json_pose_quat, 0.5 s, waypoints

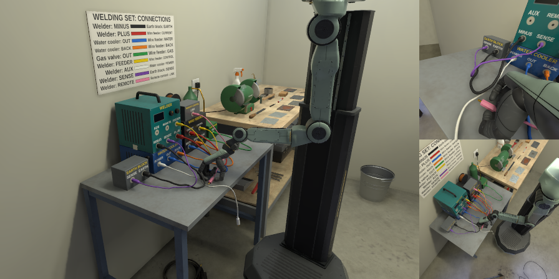R 367 -318 802, 32 21 -92, 49 -87 -3, 14, tips 22 33 128, 23 80 130, 8 52 89, -13 49 80. Base. Camera 1244 469 1480, -69 -63 -37, -67 74 0
{"arm": {"position": [0.367, -0.318, 0.802], "rotation": [0.064, -0.949, -0.244, -0.186], "gripper": 0.014, "thumb": [0.022, 0.033, 0.128], "index": [0.023, 0.080, 0.130], "middle": [0.008, 0.052, 0.089], "ring": [-0.013, 0.049, 0.080]}, "base": [0.000, 0.000, 0.000]}

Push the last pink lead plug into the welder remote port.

{"arm": {"position": [0.367, -0.318, 0.800], "rotation": [0.063, -0.950, -0.244, -0.186], "thumb": [0.022, 0.032, 0.129], "index": [0.024, 0.080, 0.131], "middle": [0.008, 0.053, 0.089], "ring": [-0.013, 0.049, 0.079]}}
